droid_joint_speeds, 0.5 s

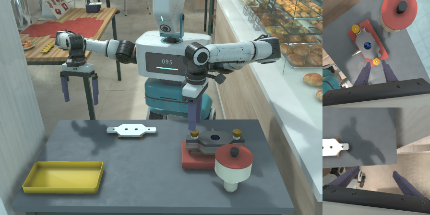R joints 146 80 -121 127 -73 98 -138, 343 -341 94, 14 1 -99, 8 -100 0, 128. L joints 126 36 -107 86 -62 97 -49, 477 200 158, 0 0 -100, 99 -13 0, 42. Torso joints 194. Base. Camera 1384 386 788, -81 -27 -52, -31 95 -3

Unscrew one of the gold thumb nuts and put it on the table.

[0.00, 0.00, 0.00, 0.00, 0.00, 0.00, 0.00, 0.00, -0.09, 0.05, -0.03, 0.13, -0.08, -0.12, 0.05, 0.67, 0.000, 0.000, 0.000, 0.000]
